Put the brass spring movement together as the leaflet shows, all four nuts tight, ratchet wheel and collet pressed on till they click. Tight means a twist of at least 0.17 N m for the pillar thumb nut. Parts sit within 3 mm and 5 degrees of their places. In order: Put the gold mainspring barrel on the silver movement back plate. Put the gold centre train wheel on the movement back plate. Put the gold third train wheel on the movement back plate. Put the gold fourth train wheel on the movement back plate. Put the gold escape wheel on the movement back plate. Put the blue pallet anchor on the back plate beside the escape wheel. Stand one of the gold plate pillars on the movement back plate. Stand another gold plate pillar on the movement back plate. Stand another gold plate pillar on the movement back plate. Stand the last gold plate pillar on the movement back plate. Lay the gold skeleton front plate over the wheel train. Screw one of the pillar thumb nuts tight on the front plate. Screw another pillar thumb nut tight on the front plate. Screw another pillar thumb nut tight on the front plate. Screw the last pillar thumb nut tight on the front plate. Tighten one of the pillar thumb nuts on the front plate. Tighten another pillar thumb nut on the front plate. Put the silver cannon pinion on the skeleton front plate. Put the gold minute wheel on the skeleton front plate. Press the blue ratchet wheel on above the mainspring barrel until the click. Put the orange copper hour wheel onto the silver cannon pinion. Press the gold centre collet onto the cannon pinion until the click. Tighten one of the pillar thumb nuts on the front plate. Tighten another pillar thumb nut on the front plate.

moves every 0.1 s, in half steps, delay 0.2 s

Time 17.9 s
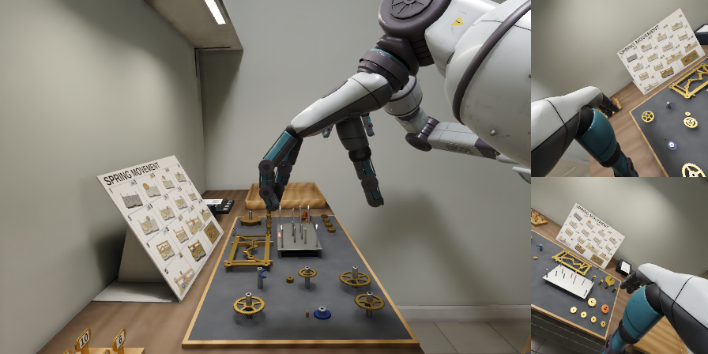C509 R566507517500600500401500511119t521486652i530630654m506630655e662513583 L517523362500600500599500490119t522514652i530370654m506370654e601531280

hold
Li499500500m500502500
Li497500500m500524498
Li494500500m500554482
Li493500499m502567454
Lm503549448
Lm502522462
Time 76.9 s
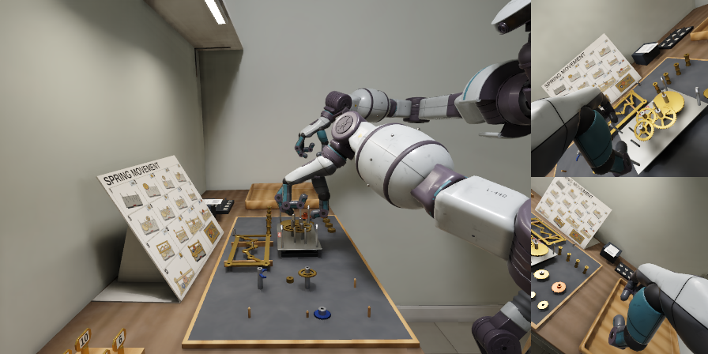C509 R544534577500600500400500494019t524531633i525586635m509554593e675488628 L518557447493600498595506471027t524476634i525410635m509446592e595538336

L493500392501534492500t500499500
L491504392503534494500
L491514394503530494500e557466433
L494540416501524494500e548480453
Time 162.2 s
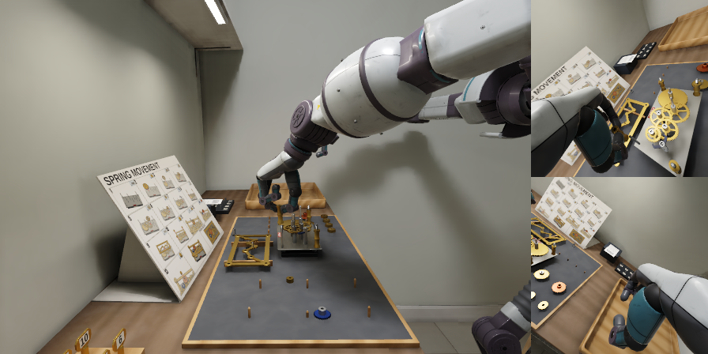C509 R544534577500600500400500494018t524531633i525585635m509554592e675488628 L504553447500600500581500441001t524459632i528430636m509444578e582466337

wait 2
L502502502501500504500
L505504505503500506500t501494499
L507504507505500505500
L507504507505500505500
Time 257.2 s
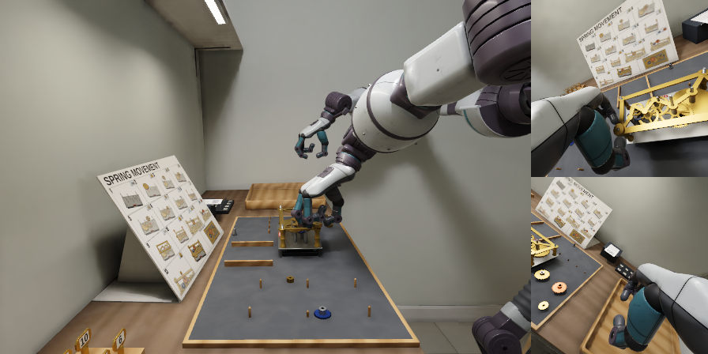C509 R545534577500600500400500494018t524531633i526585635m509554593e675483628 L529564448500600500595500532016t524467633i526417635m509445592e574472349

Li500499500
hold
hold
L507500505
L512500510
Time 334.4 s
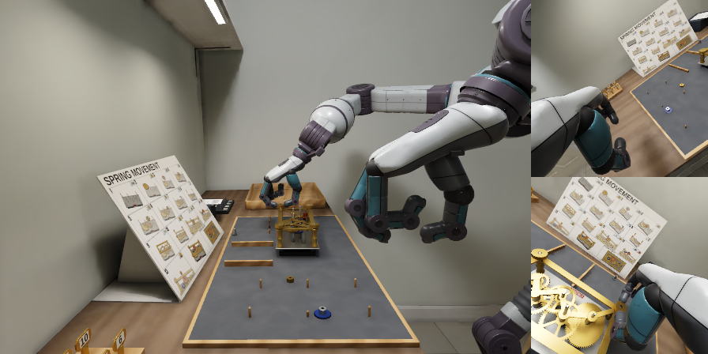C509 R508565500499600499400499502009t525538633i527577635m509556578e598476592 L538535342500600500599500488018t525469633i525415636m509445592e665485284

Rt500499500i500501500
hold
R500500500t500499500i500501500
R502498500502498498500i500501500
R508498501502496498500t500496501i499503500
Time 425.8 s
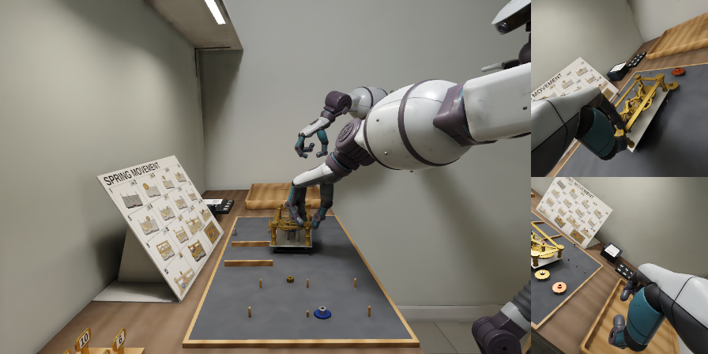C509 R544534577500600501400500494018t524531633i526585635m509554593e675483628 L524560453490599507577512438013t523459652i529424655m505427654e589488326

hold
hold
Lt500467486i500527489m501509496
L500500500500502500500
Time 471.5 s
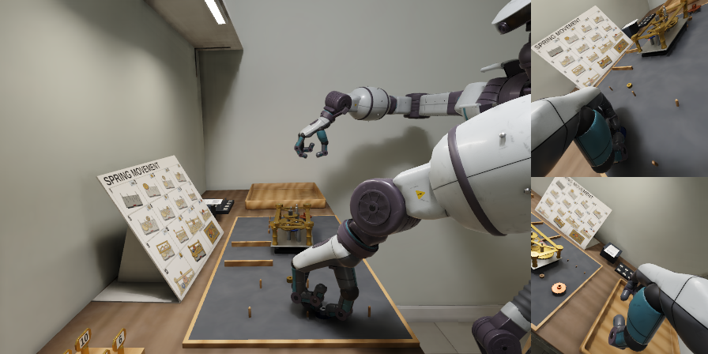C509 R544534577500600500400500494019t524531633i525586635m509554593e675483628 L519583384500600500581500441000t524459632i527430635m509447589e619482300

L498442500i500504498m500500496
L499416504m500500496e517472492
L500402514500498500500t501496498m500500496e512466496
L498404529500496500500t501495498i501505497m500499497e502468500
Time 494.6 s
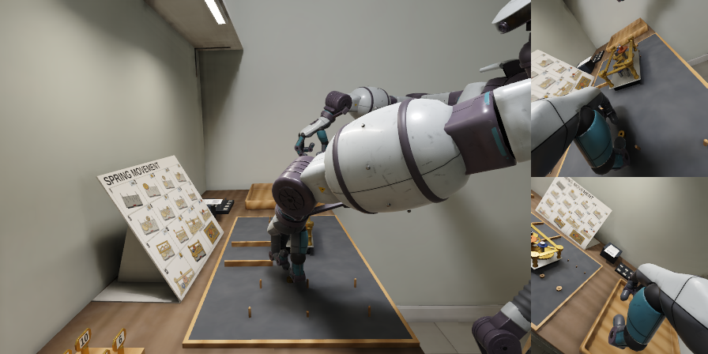C509 R544534577500600500400500494018t524531633i526585635m509554593e675484628 L507580417500600500532500405016t524467633i526416635m509446593e593490321

L500514500
L500512500
L500514500
L500510500
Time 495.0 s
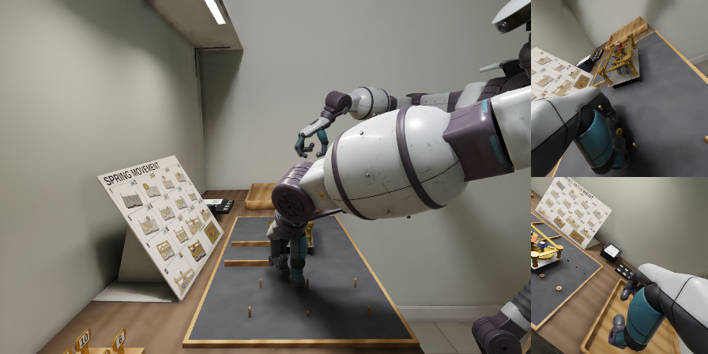C509 R544534577500600500400500494018t524531633i526585635m509554593e675484628 L507583416500600500532500405016t524467633i526416635m509446593e593491321

L500508500
Li500500501
L502506500500500500500
hold
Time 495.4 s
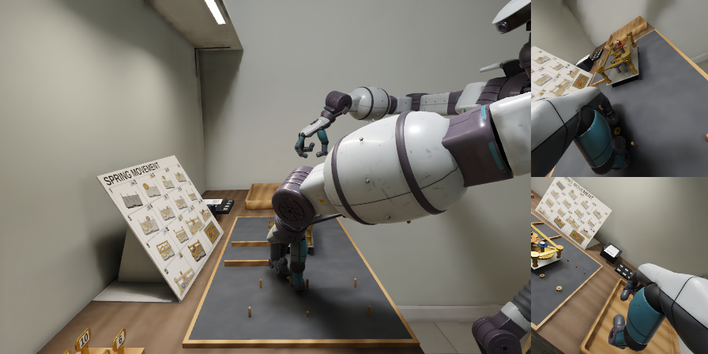C509 R544534577500600500400500494018t524531633i526585635m509554593e675484628 L507584417500600500532500405015t524467633i526417634m509446593e592492322

Li499499502
Lt500499500i500500501
L502504498t500495500i500504501
L502502498
hold
Li501505500
hold
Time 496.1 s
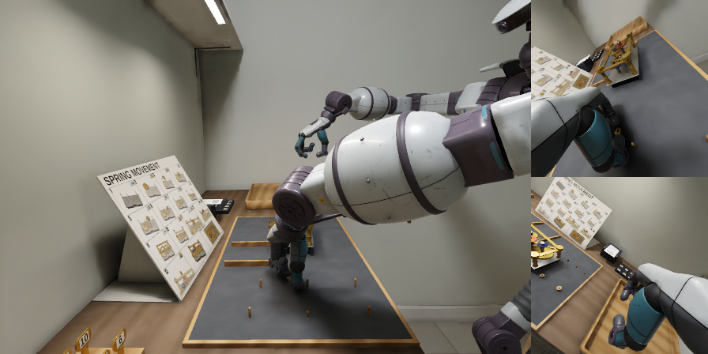C509 R544534577500600500400500494018t524531633i526585635m509554593e675484628 L507584417500600500532500405009t524463633i526420635m509446593e593492321

Lt500499500i501505500
Lt500498500i500504500
Lt500498500i500504500
Lt500497500i500504501
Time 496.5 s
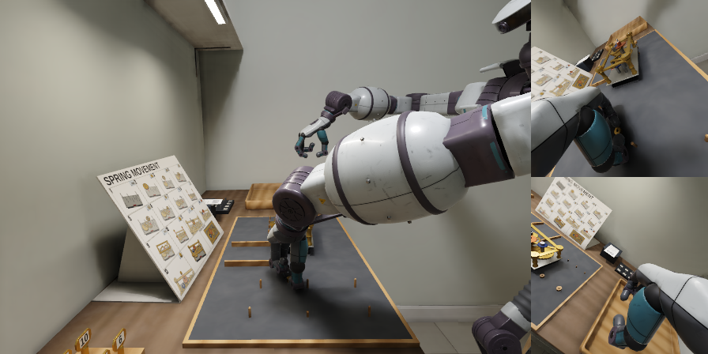C509 R544534577500600500400500494018t524531633i526585635m509554593e675484628 L507584416500600500532500405005t524461633i527425635m509446593e593492321

Lt500496500i500501501
Lt500499500i500501500m500500499
Lt501497498i501503498m500500497
Lt501495497i501505497m500501496
Lm500500496
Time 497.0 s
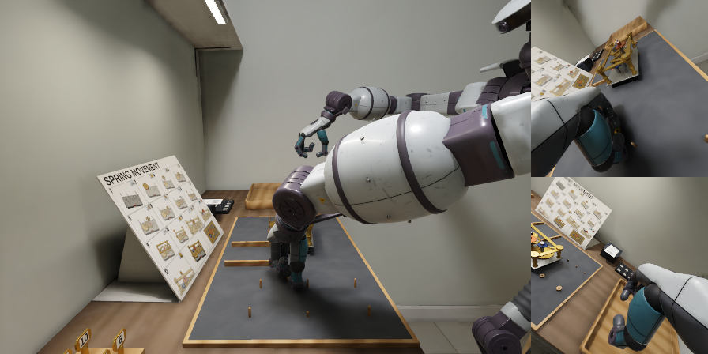C509 R544534577500600500400500494018t524531633i526585635m509554593e675484628 L507584416500600500532500405003t524459634i527427635m509446593e593492321

Lt500494498i501506498m500500496
L500498500m500500496
L500486500m500500496
L500470500t501494498i501507497m500500496e503480495
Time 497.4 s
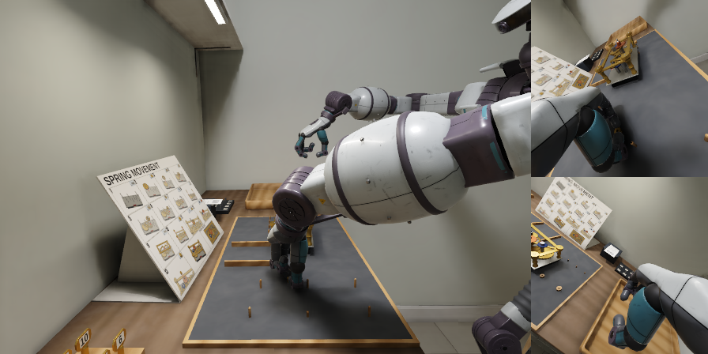C509 R544534577500600500400500494018t524531633i526585635m509554593e675484628 L507584416500600500532500405001t524458632i527428635m509446587e593492321

L498440500e505466493
L498414502m500500496e510458488
L499398504e509456491
L502396512500498500500e504450497
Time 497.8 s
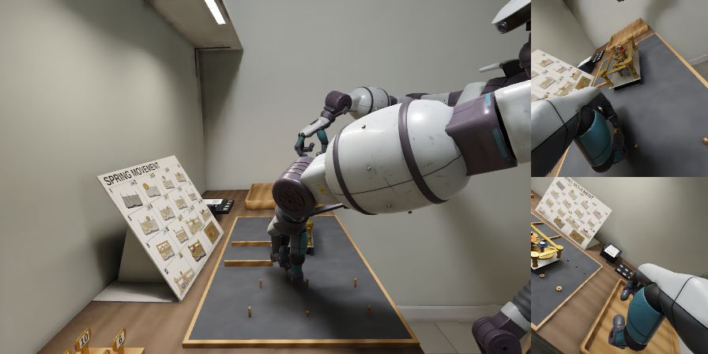C509 R544534577500600500400500494018t524531633i526585635m509554593e675484628 L507575416500600500532500405001t524458633i527428635m509446583e594486320

L503406534498494498500m500499498e495446509
L506420560497492496500e480446527
L510448585495488495500e469450541
L510472602493484495500e456454559
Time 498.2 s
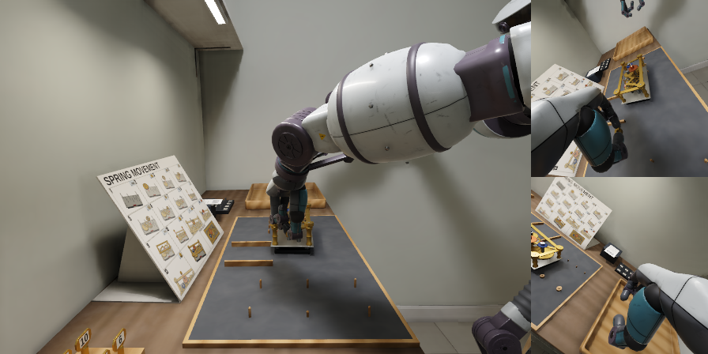C509 R544534577500600500400500494018t524531633i526585635m509554593e675484628 L508554421500600499535499406001t524458633i527428635m509445580e593475321

L513492607493484495500e451458569
L511498609494484497500e452458575
L511496609494484499500e453454583
L515502607494484497500e454456591
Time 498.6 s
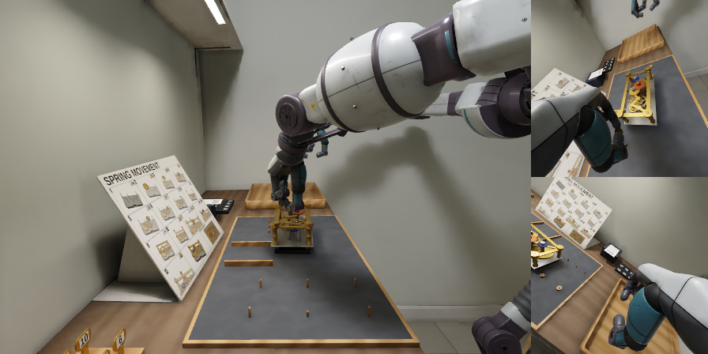C509 R544534577500600500400500494018t524531633i526585635m509554593e675483628 L511549443505600495545493411002t524458633i527428635m509445579e583465336

L513500607494484497500e459458595
L513500607494484497500e463462596
L513506603494486499500e467470596
L511516589496488501500e472480589
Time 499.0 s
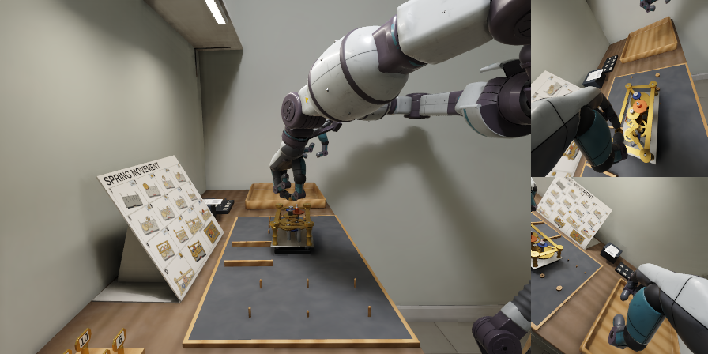C509 R544534577500600500400500494018t524531633i526585635m509554593e675484628 L514549466508599490556487418002t524458633i527428635m509445579e574456356

L508528553498492500500
L503526520
L500518500
L499508496500500500500
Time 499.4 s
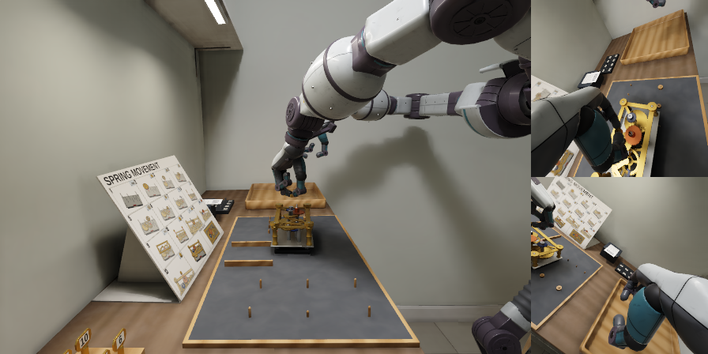C509 R544534578500600500400500494018t524531633i526585635m509554593e675484628 L516553481510599488562484423002t524458633i527428635m509445579e570455369

hold
hold
hold
L500500500
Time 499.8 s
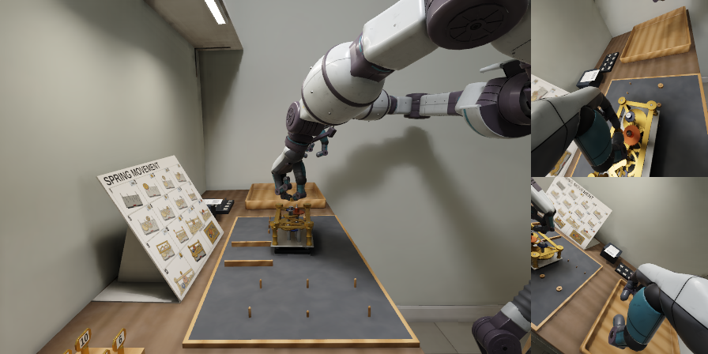C509 R544534577500600500400500494018t524531633i526585635m509554593e675484628 L516555481510599488562484423002t524458633i527428635m509445579e569456369

hold
hold
hold
hold
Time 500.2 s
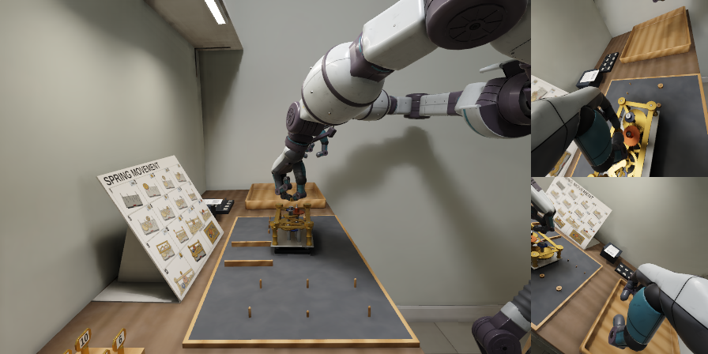C509 R544534577500600500400500494018t524531633i526585635m509554593e675484628 L516555481510599488562484423002t524458633i527428635m509445579e569456369

L506502501507500505500
L512506500512500510500
L514508498514500512500
L514506500516500512500
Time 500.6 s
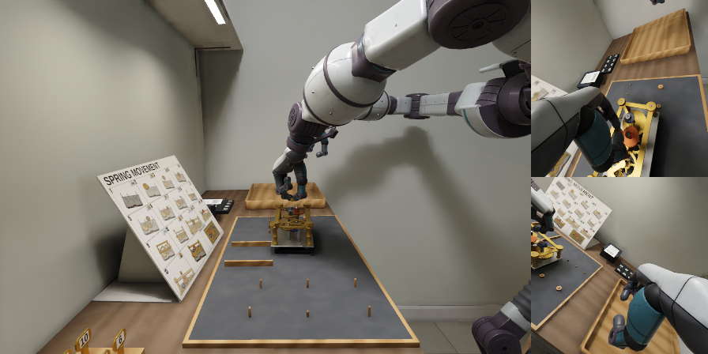C509 R544534577500600500400500494018t524531633i526585635m509554593e675484628 L517555481506599492562490423002t524458633i527428635m509445579e570456367

L512504500514500510500
L506504501e504504485
L502504502502500502500e502496498
L500506502502502502500
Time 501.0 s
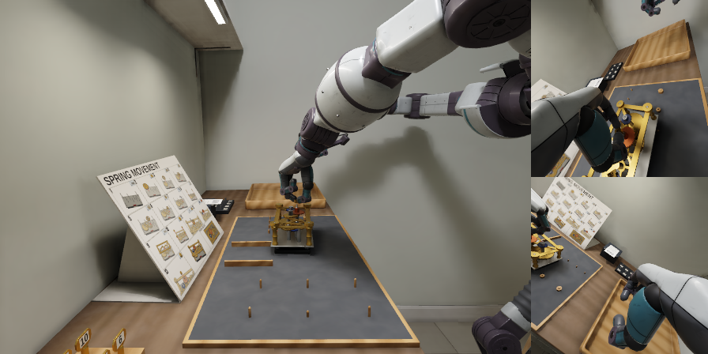C509 R544534577500600500400500494018t524531633i526585635m509554593e675484628 L518556482499600500563501422002t524458633i527428635m509445579e572457362

L500508500500510500500
L500506500500520500500
L500508500500526500500
L498510498502526500500
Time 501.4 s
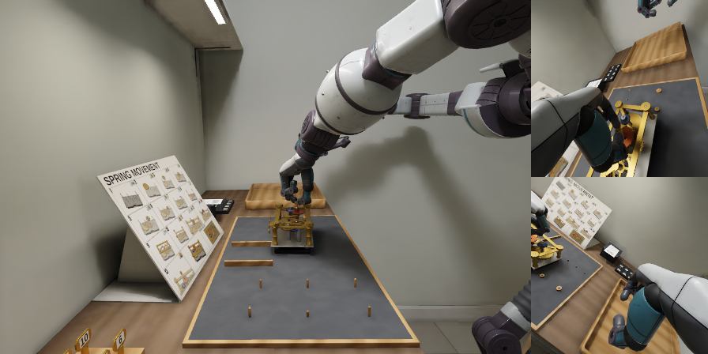C509 R544534577500600500400500494018t524531633i526585635m509554593e675484628 L519557482499600501557501418002t524458633i527428635m509445579e571457362

L500508498500522500500
L500506498500518500500e497518496
hold
L500502498500504498500
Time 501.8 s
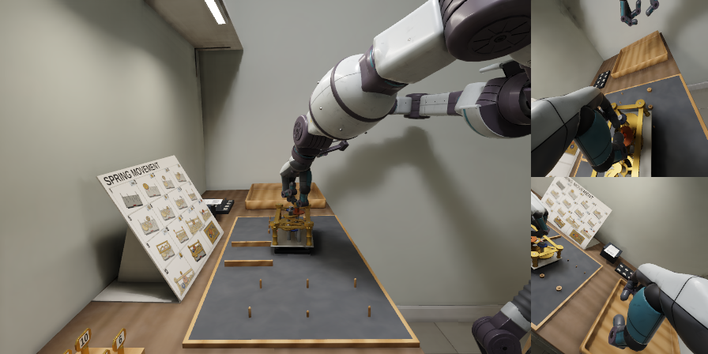C509 R544534577500600500400500494018t524531633i526585635m509554593e675484628 L518559482499600501542502409001t524458633i527428635m509445579e571462360

hold
L500500498500500500500
hold
hold
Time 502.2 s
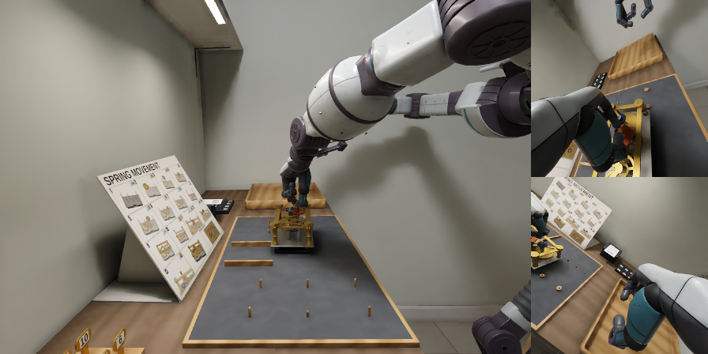C509 R544534577500600500400500494018t524531633i526585635m509554593e675483628 L518559482499600501540501408001t524458633i527428635m509445579e571463360

L500508498t501493498i502510495
L500514498t502487495i503515492m500500501
L500518498t503483492i504518489
L501520496m500499500
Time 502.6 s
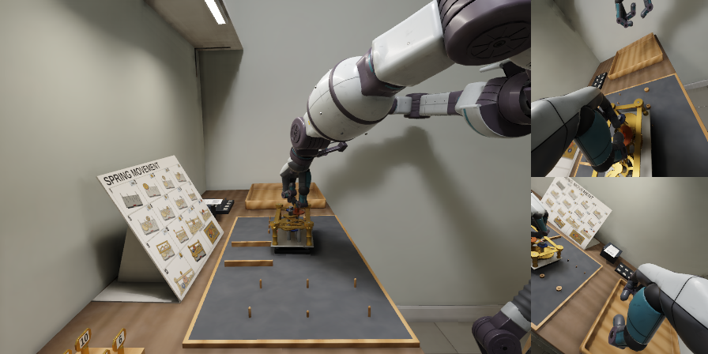C509 R544534577500600500400500494018t524531633i526585635m509554593e675483628 L518559482499600501540502408001t524458633i527428635m509445579e571463360

L501524496t503482492
L501526496
Lt502481492i503518491m500500499
hold
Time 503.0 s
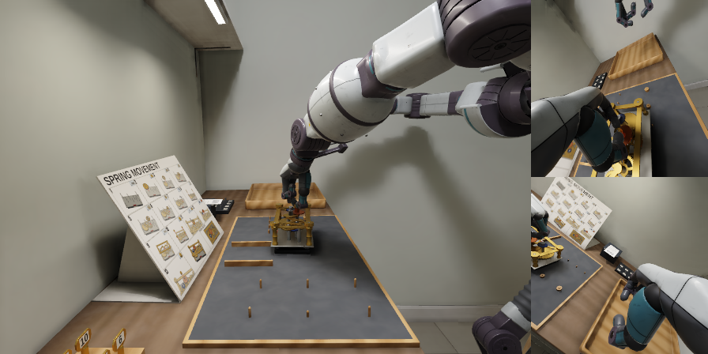C509 R545534577500600500400500494018t524531633i526585635m509554593e675483628 L518560482498600502540502408002t524458632i527428634m509444579e570464360

L502518498
L500506498
L496500499
L496496499
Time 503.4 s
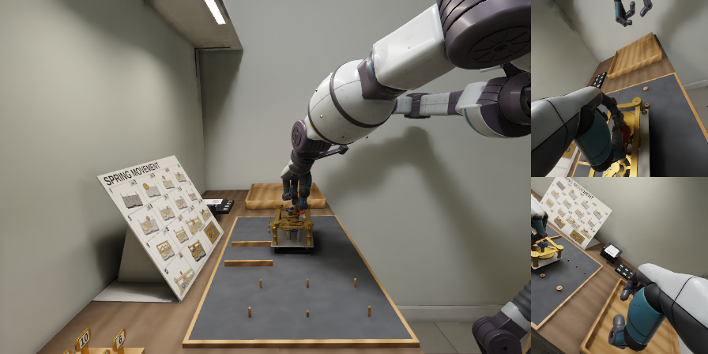C509 R545534577500600500400500494018t524531633i526585635m509554593e675484628 L519561482499600501540502408000t522456632i533431633m509444578e570464360

hold
hold
hold
hold
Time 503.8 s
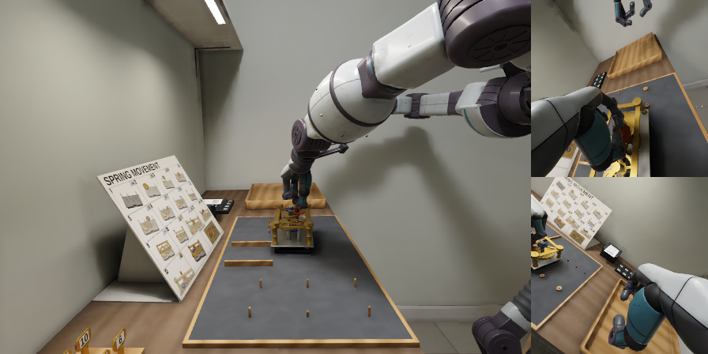C509 R544534577500600500400500494018t524531633i526585635m509554593e675484628 L519560482499600501540501408000t522456632i533431635m509444578e571464360

L496500499500498500500t502492496i497510494
L496498499500496500500t501500500i500501500
Lt500501500i501500500
L496500499i501500500
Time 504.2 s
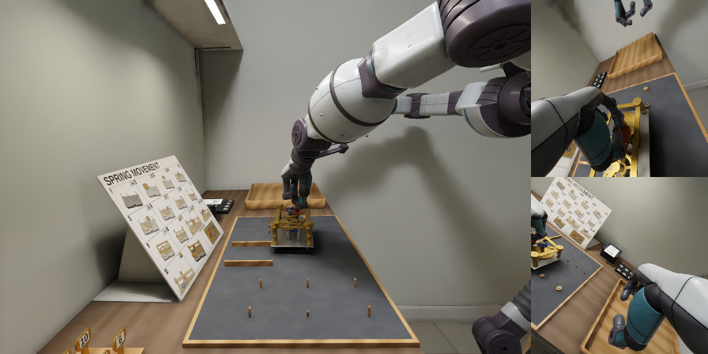C509 R544534577500600500400500494018t524531633i526585635m509554593e675483628 L519560482499600501541502409000t521457632i532430635m509444578e571463360

Lt500500499i500500499
L498498498t501501499i500499499m500500501
L498488498t501505500i498494499m500501505
L500470498t502510501i495489499m500500507e505484495
L509446489t502511501i492485499m500500507e514468484
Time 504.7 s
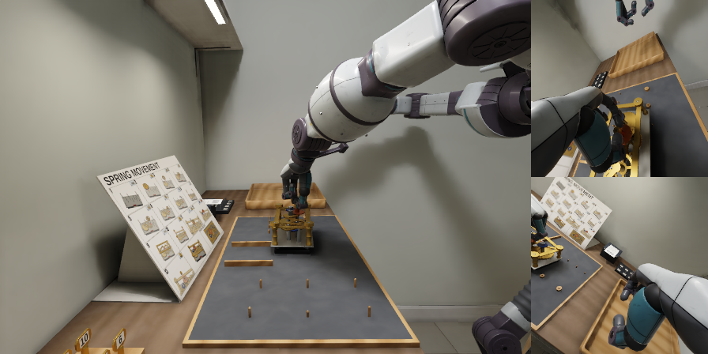C509 R544534577500600500400500494018t524531633i526585635m509554593e675483628 L519560482499600501542501409002t522459632i534427635m509444579e571463360

L517428477t501511501i495488501m500500507e524462466
L531422459500500498500t500506500i496493501m500501506e533462449
L539422446t500503500m500501506e542462438
L544424441500502498500i499500500e549462431
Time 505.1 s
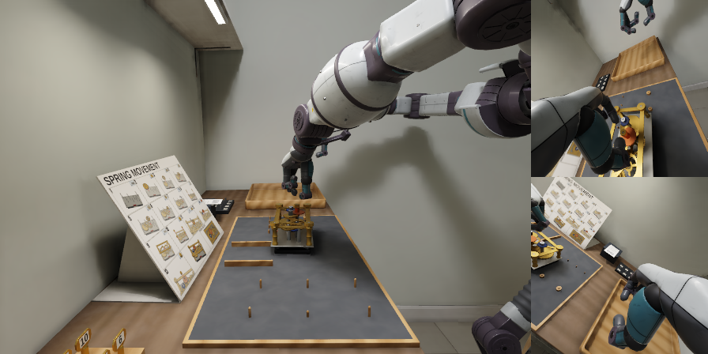C509 R544534577500600500400500494018t524531633i526585635m509554593e675484628 L520550479499600501542502409020t524470633i527413634m509445587e574457356

L544428441e549468434
R500500500 L542430442498502498500
L539440446
L527474464
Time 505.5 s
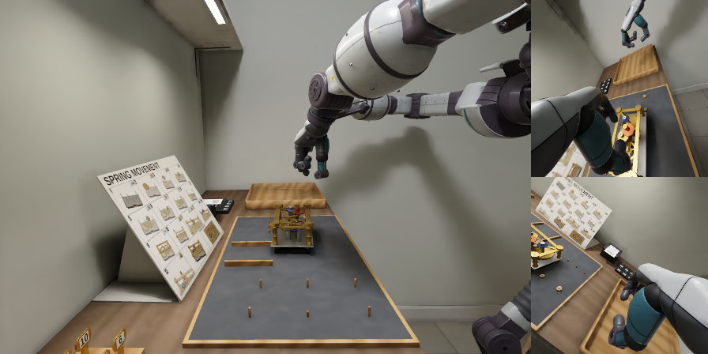C509 R544534577500600500400500494018t524531633i526585635m509554593e675484628 L530531466499600501541502409024t524473633i525411635m509446593e587448338

L514508482
L503518495
hold
L500502500
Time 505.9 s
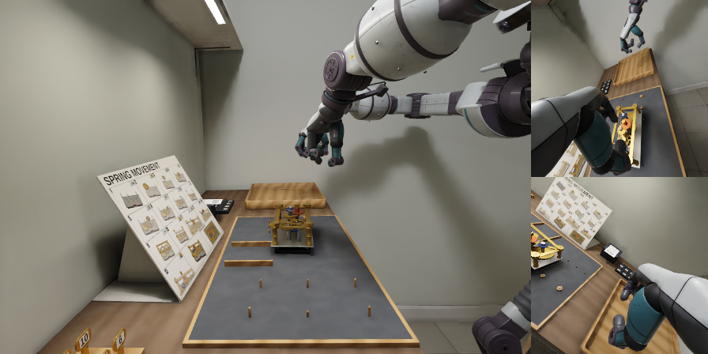C509 R545534577500600500400500494018t524531633i526585635m509554593e675484628 L535527459499600501541501409024t524473633i525411635m509446593e590448333

hold
hold
L500500500
L498494500
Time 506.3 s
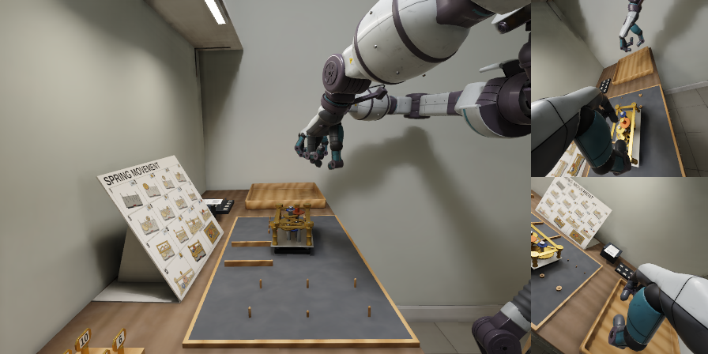C509 R544534577500600500400500494018t524531633i526585635m509554593e675484628 L535528459499600500541500409024t524473633i525411635m509446593e590448333

L498484500
L500466500e506484501
L502446500e512476498
L500432502e512474500
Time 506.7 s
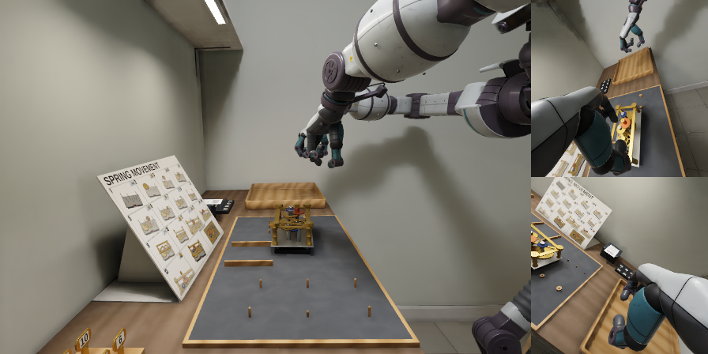C509 R544534577500600500400500494018t524531633i526585635m509554593e675484628 L535525459500600500541500409024t524473633i525411635m509446593e591447333

L500428500e512476500
L500438500e510480501
L500456500e506486501
L498476500e502492502
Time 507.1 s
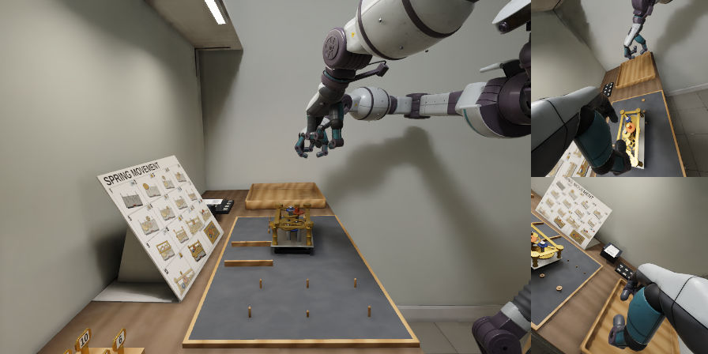C509 R544534577500600500400500494018t524531633i526585635m509554593e675484628 L535511459499600500541501409024t524473633i525411635m509446593e594442332

hold
hold
hold
hold
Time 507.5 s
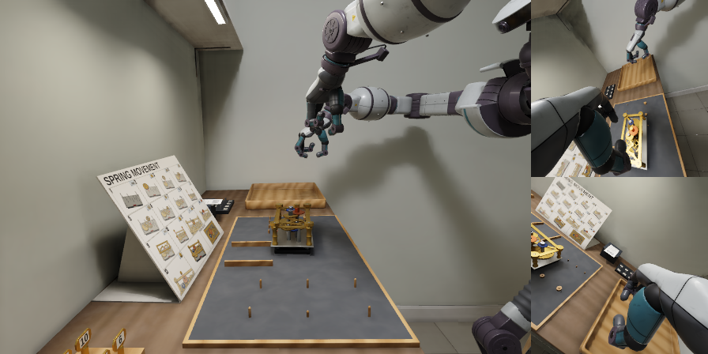C509 R544534577500600500400500494018t524531633i526585635m509554593e675484628 L535506459500600500541500409024t524473633i525411635m509446593e594441333

Lt500500501i500499502m500500501
Lt501506510i499490512m499499514
Lt501521519i501475519m498485539
Lt501534517i502467515m497450556
Lt498534508i505474506m498434546
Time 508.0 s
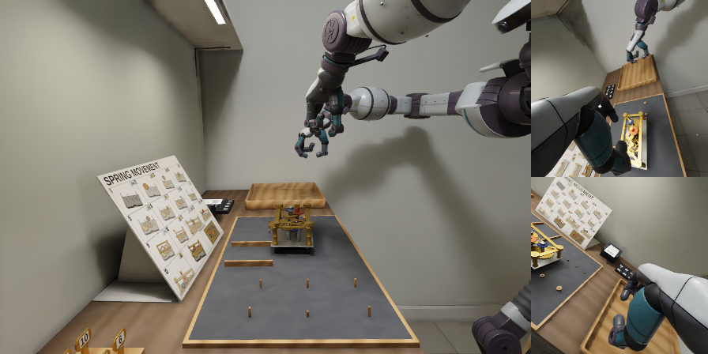C509 R544534577500600500400500494018t524531633i526585635m509554593e675484628 L535507459500600500541500409037t525480644i524399648m508445610e594441333

Lt497521501m499446522
Lt497509499i503494499m500471503
Lm500485499
Lt499501500
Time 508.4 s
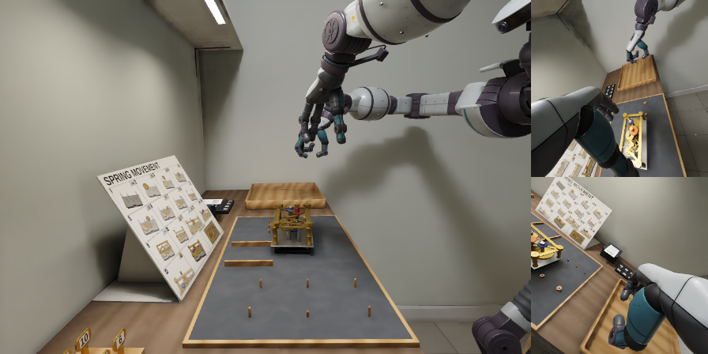C509 R544534577500600500400500494018t524531633i526585635m509554593e675484628 L535507459500600500541500409117t522513652i529373654m506379655e594441333

hold
hold
L500484500t500497501i500507501m500505500
L492470499t500493501i500510501m500508500
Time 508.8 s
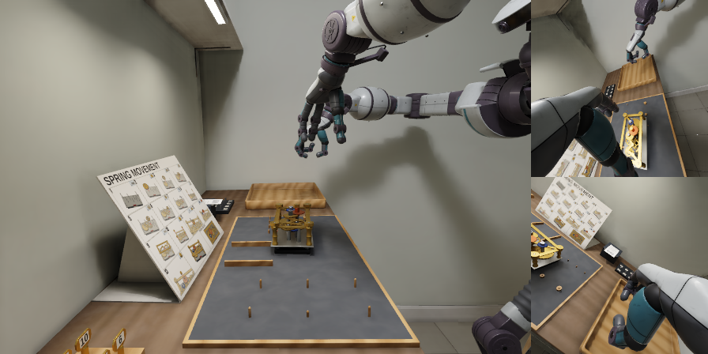C509 R544534577500600500400500494018t524531633i526585635m509554593e675484628 L535507459500600500541500409119t521514652i530371654m506370654e594441333

L461466493504500501500t500490501i500512500m500511500
L428476490506500503500t500489500i500510500m500511500e485518508
L403490485508500503500t500490500i500510500m500511500e477528511
L393502485511500505500t500490500i500510500m500511500e472538514
